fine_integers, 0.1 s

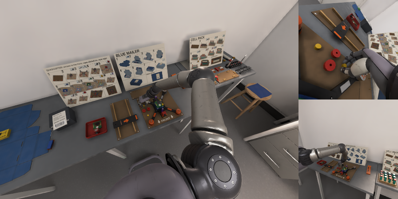R 503 -140 12, 1 0 -100, 20 98 0, 10, tips 13 27 105, 20 49 105, 6 49 105, -8 34 55. Base. Head -22 55. Camera 117 -29 664, 53 -21 -82, -38 -93 0
50342,-13962,1248,3200,31158,61,971,1256,2663,10463,2037,4894,10494,557,4895,10507,-824,3361,5503,0,0,0,-3847,9614

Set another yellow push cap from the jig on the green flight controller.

50315,-13935,1063,3194,31176,63,383,1307,3259,10263,1937,4645,10445,507,4719,10423,-827,3387,5439,-4,-1,1,-3845,9613
